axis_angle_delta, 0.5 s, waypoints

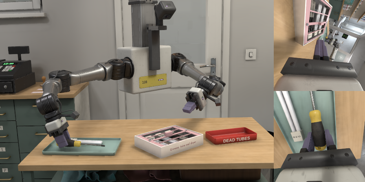R 435 -717 38, 22 26 -94, 75 -66 0, 33. L 618 -204 125, 14 -86 -49, 8 -49 87, 0. Base. Camera 1667 -1161 496, -82 54 -19, 55 83 -3

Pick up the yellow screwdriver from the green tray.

right position: 0.0 0.0 4.0; rotation: 0.80 -0.59 0.08 0.1; gripper: 0.0
left position: 0.0 0.0 0.0
base: 0.0 0.0 0.0
